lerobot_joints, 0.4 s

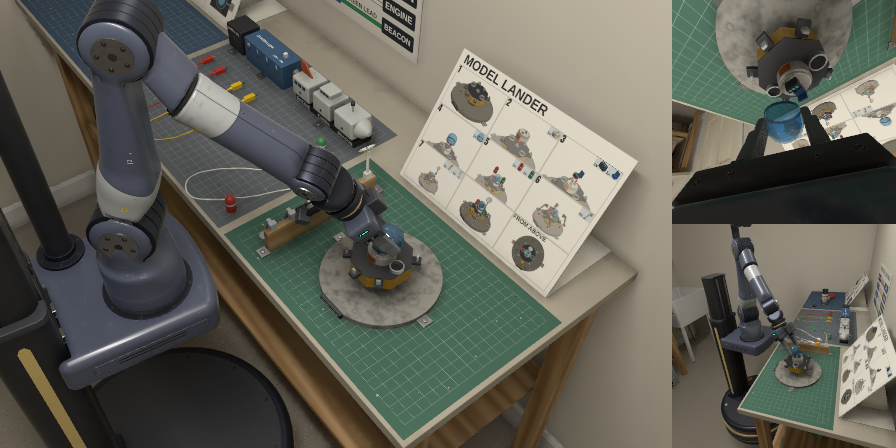R joints 33 16 113 29 20 138, 448 -203 151, 55 -15 -82, 26 97 0, 48. Torso joints 475. Base. Camera -35 -890 1096, 33 59 -74, 87 -49 -1
{"j1.pos": 32.7, "j2.pos": 16.0, "j3.pos": 112.6, "j4.pos": 29.3, "j5.pos": 20.4, "j6.pos": 137.5, "grip.pos": 44, "t1.pos": 474.6, "forward.pos": 0.0, "left.pos": 0.0, "turn_left.pos": 0.0}

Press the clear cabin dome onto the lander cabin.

{"j1.pos": 29.0, "j2.pos": 19.8, "j3.pos": 115.7, "j4.pos": 41.3, "j5.pos": 14.4, "j6.pos": 126.1, "grip.pos": 36, "t1.pos": 474.7, "forward.pos": 0.2, "left.pos": 0.0, "turn_left.pos": 0.0}
